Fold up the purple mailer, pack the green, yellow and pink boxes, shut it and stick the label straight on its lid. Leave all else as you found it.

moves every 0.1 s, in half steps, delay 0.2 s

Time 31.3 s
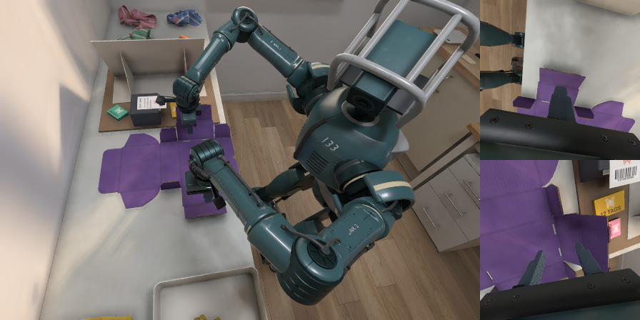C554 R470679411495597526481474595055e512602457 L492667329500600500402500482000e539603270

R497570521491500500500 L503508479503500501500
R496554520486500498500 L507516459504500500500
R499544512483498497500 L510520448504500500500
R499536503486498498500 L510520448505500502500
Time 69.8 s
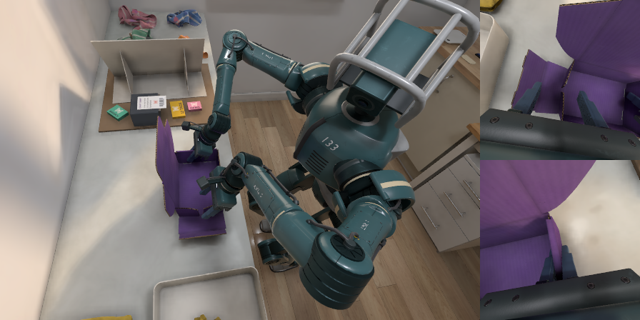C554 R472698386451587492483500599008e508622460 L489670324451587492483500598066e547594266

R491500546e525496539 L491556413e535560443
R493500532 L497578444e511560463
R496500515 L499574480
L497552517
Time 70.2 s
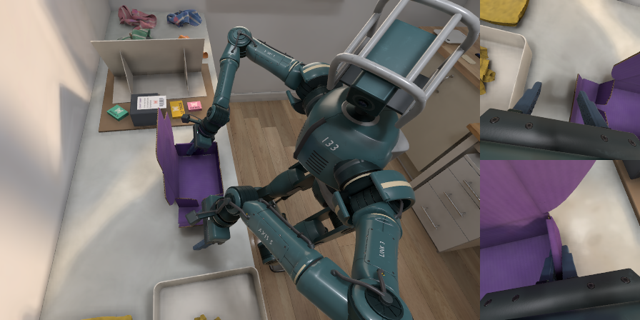C554 R470698395451587492483500599008e512622468 L486673302451587492484500599066e558603252

L495526545
L491506555
L491496555
L494492552
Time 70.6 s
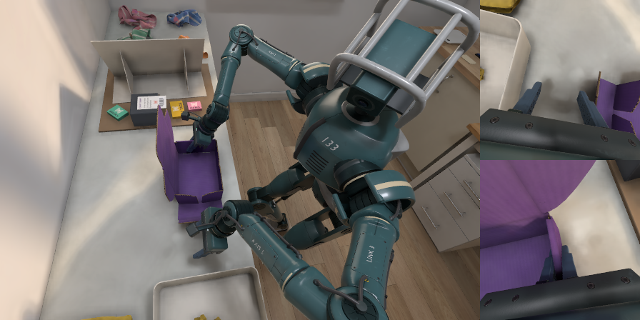C554 R470698397451587492483500599008e514622470 L485685303451587492484500599066e553609252

L494484547
L492478553
L488472563
L488472572e463476560
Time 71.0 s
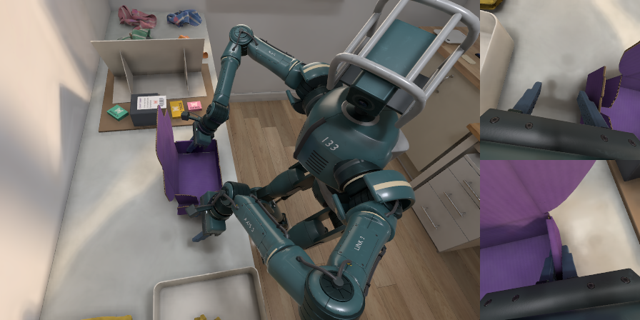C554 R470698397451587492483500599008e513622470 L483683314451587492483500599066e546607259

L489474574
L489482574
L490490571
L490500567500500500500
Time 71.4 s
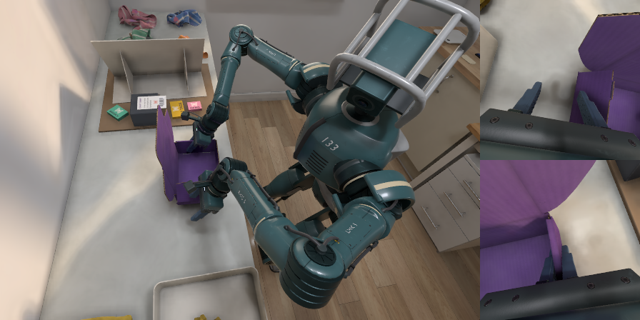C554 R470698397451587492483500599008e513622470 L481678329451587491483500599066e538603271

L492512557
L492520548
L493528537
L495530527
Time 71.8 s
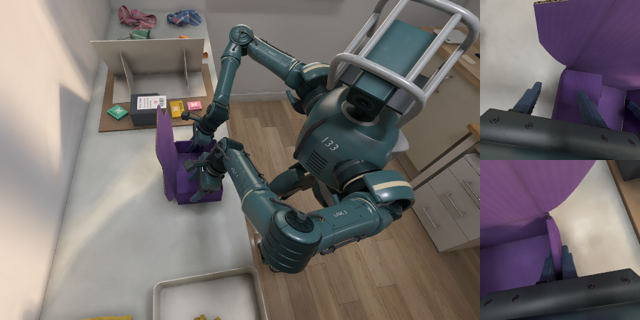C554 R470698397451587492483500599008e513622470 L478677343451587491483500599065e531603282

L499530516
L499532507e491512513
L501536502
R500500500 L502538495
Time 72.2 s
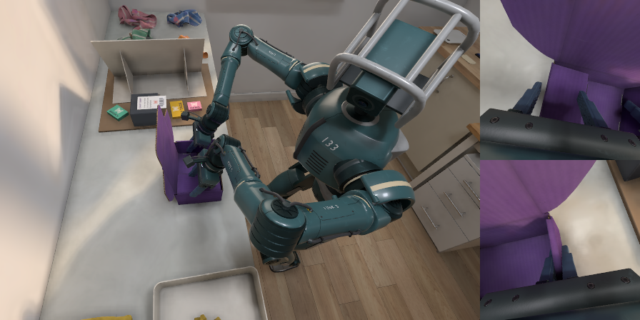C554 R470698397451587492483500599008e513622470 L477683349451586491483500599066e527607288

L502540486
L502540477
L504540471
L504532476
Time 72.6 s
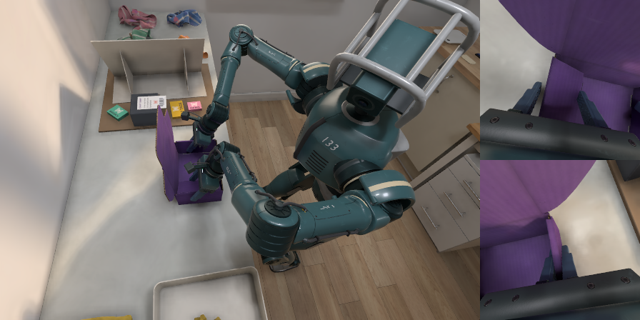C554 R470698397451587492483500599008e513622470 L477691348450586492483500599066e526610289

L502524486
L500514496
hold
hold
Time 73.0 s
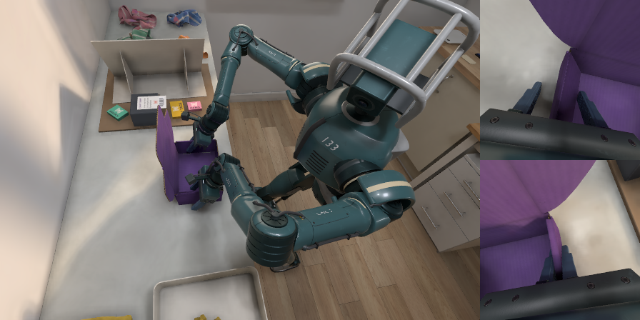C554 R470698397451587492483500599008e513622470 L478697344450586492483500599066e526614286

hold
L499506498498500501460
L499506498499500503460
L499506498499500503460
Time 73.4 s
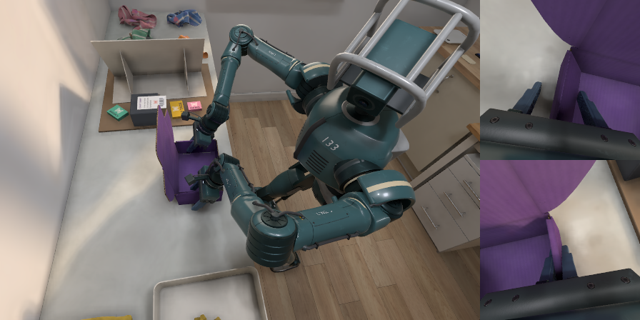C554 R470698397451587492483500599008e513622470 L478698344451587492483500599066e526614286

L498506496499498503460
L497506495499498503460
hold
hold
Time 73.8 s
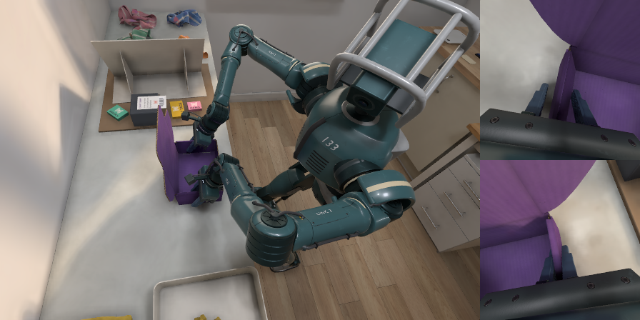C554 R470698397451587492483500599008e513622470 L478698344452587492484500599043e526614286

hold
hold
hold
hold
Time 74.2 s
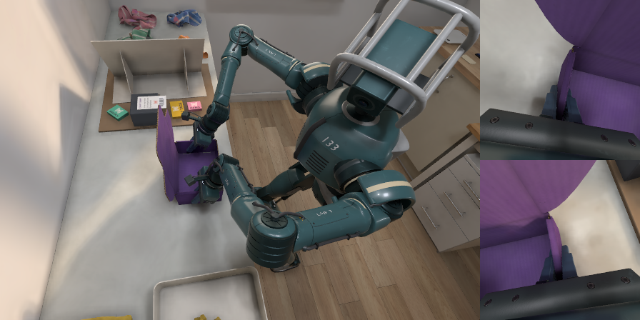C554 R470698397451587492483500599008e513622470 L478698343452588492483499598011e526614285

L498502501499500503497
L498502501499500503497
hold
hold
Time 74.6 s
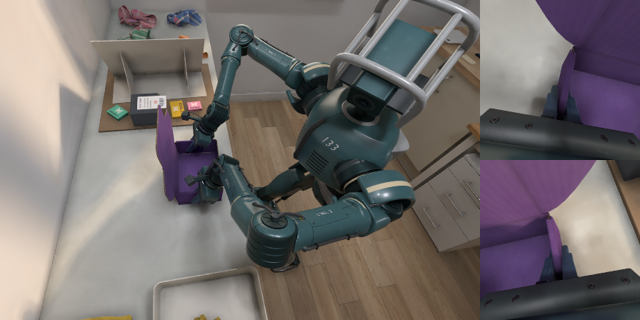C554 R470698397451587492483500599008e513622470 L478698343452587492483500599009e526614285

hold
hold
hold
hold
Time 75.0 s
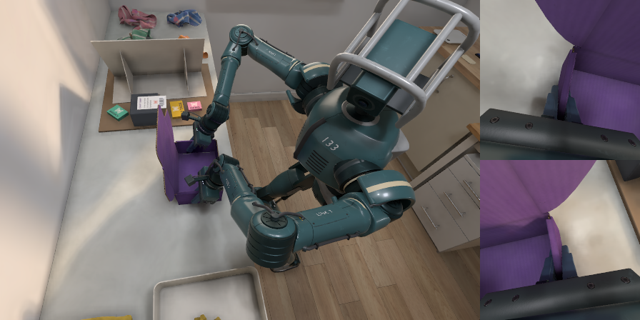C554 R470698397451587492483500599008e513622470 L478698343452587492483500599008e526614285

R499502498505502502505 L493504499495502503505
R499502498511502504500 L489504496489504501500
R499504498512502503500 L490506494487502502500
R498506501512502501495 L496508495487500502500
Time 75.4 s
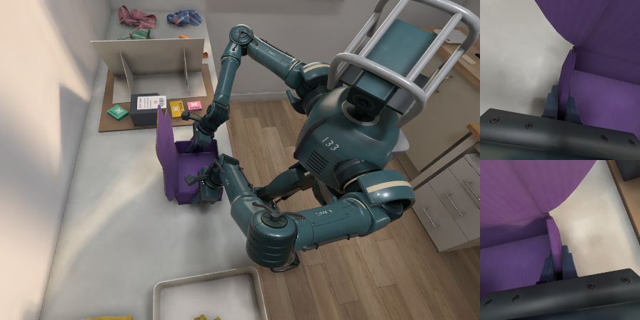C554 R470698397451587493483499599010e513622469 L478698343452587491484501599011e526614286

R500508500 L498510496
R501514497 L496514497496498502496
R501522497 L497524499
R501532497 L497532499496498502496
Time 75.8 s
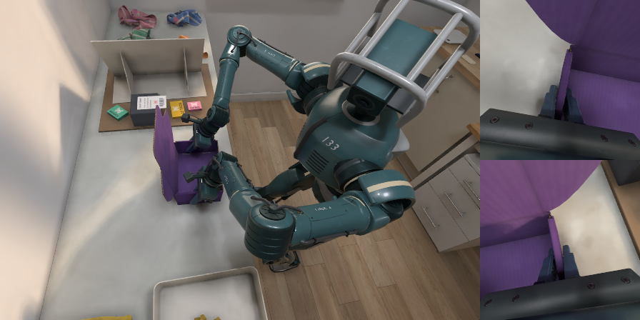C554 R470698398450586499485492599012e511621466 L478698343452587486486508599014e525613289

R501542497 L497542499496500502500
R501550497504500500507 L497552499
R501550497
L497548499
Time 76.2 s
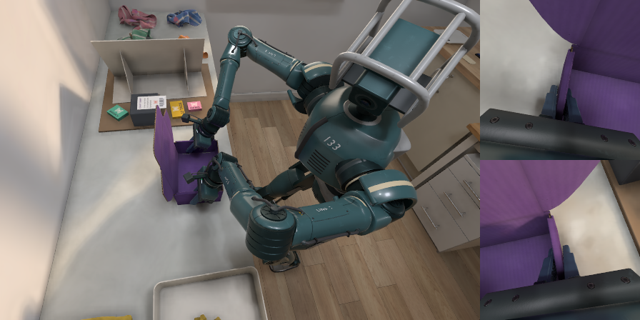C554 R470698398450586498485493599012e511622466 L478699343452587487485507599012e525614288

hold
hold
hold
hold
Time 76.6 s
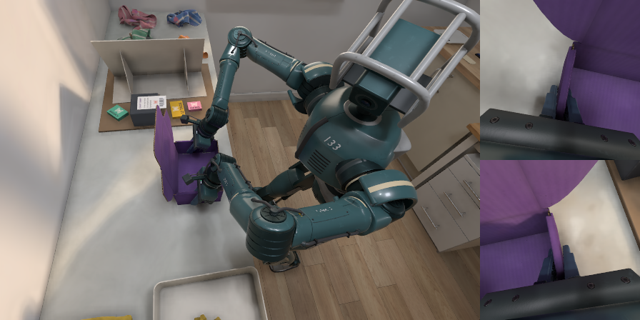C554 R470700398452588499484493599012e511622466 L478700343455589488485506599012e525615288

hold
hold
hold
hold
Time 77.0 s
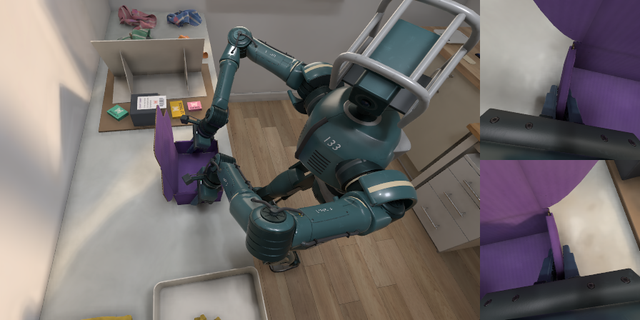C554 R470700398452588499484493599012e511622466 L478700343456589487485506599012e525615288

hold
hold
hold
hold
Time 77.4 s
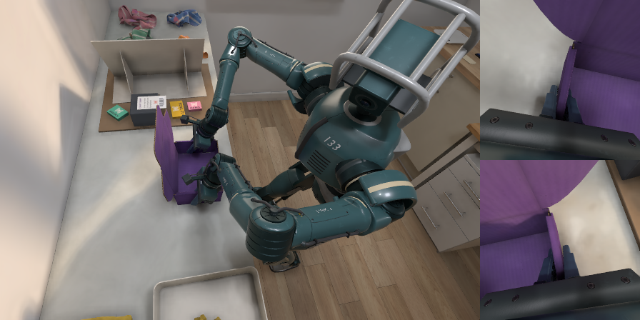C554 R470700398452588499485493599013e511622466 L478700343456589487485506599012e525615288

hold
R496540497503500507521 L493542499494502510522
hold
hold
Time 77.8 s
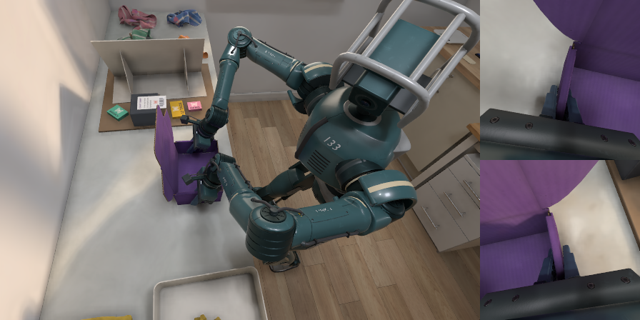C554 R470700398452588499485493599013e511622466 L478700343456589487485506599012e525615288

R496536500503502512500
L491538495
hold
R495532503 L491536495e492510520
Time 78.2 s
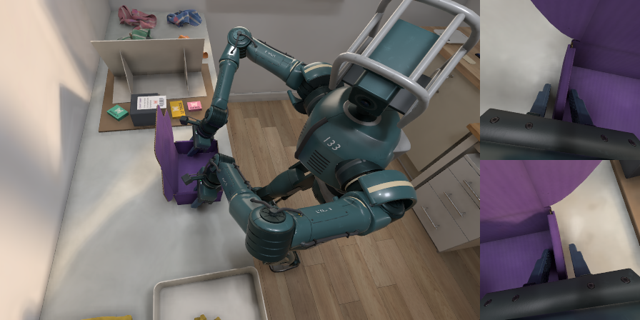C554 R470700397454589498482493598034e511622466 L478700343457589488486506599034e525615288

R496516500499506512500 L491518495496498515500
R496494500494506512500 L491496495501498515500
R496470500492504511500e513488518 L492474497505496515500
R496452500489502510500e518480518 L492454497509498514500
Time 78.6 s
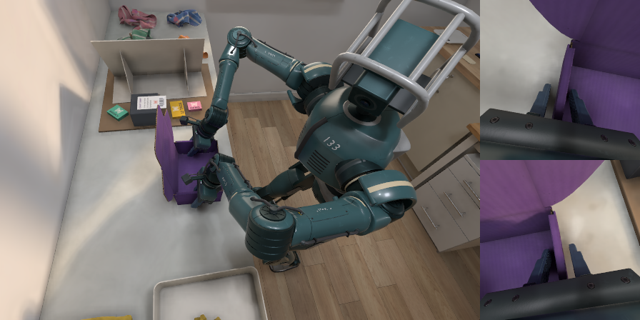C554 R470700397454589498483494598034e511622466 L478700343457589489487506599034e525614288

R497462499492502506500 L494462501
L498484501
R498500501 L498498501
hold
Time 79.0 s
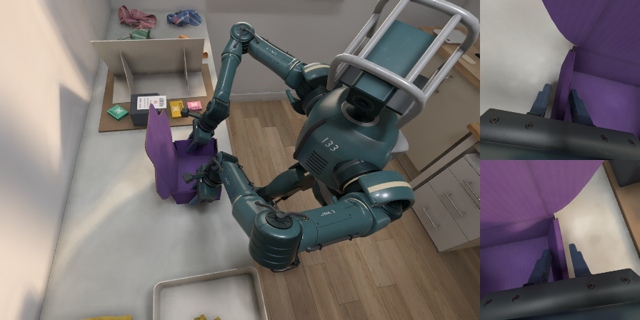C554 R470693397451587493484499599034e514619470 L477694343452587493485500599034e528611284

hold
hold
L500504500
R499506503 L502504499
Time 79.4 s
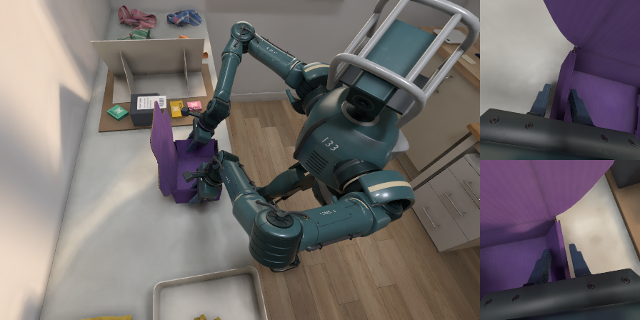C554 R470692397451587492484500599034e514619470 L477693343451587492485500599034e527611285

hold
hold
hold
hold
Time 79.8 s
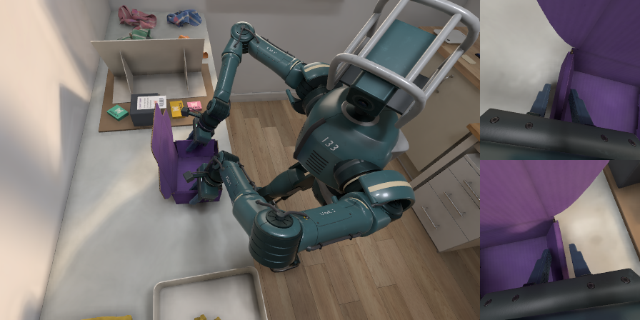C554 R470693397450587492484500599034e514619470 L477693343451587492485500599034e527611285

hold
R496510500500502500477 L494512496500500500476
R491520500 L487520495
R494524501500502500500 L488526494
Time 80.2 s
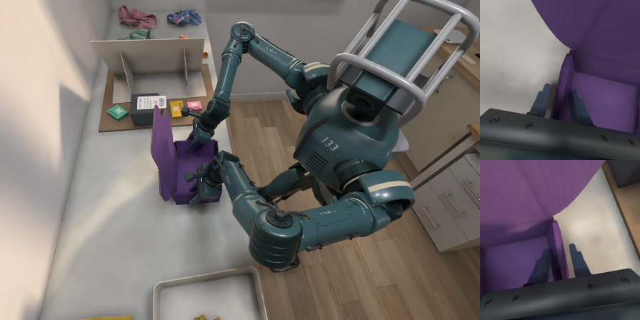C554 R470693397450587492484500599034e514619470 L477693343451587492485500599034e527611285

R497524504 L496526495500500500500
R498524505 L500526496
R499524503503500496497 L500526496496500497500
R500520504508500498500 L500520496492500497500
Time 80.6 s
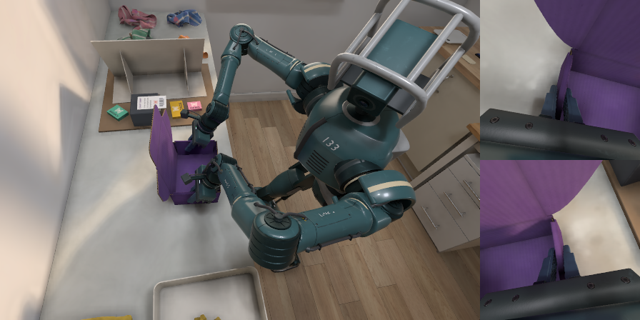C554 R469695397449586492486501599013e513621469 L475695343450586494486499599012e527613284

R500514504513500498500 L500514496489500496500
R500512504513500500500 L502512495488498497500
R500510504512500501500 L502512495488498497500
R499514503 L500516496
